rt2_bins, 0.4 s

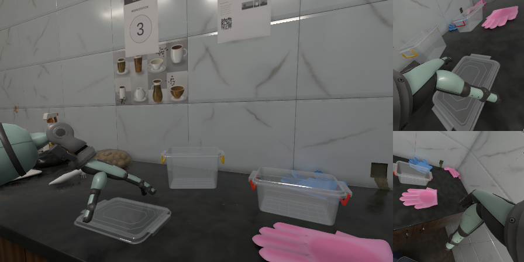R 447 77 1151, 0 0 -100, 100 0 0, 96, tips 15 -12 123, 21 106 124, 4 106 125, -13 107 122. L 275 555 878, 3 -16 -99, -99 -17 0, 96, tips 77 12 106, 27 -143 97, 4 -153 102, -13 -131 104. Camera 298 60 1117, 38 92 -9, 93 -38 -1

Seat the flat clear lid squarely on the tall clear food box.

0 128 128 128 128 128 128 0 128 128 128 128 128 128 128 128 128 128 128 128 128 128 113 128 128 128 0 128 128 128 128 128 128 128 128 128 128 128 128
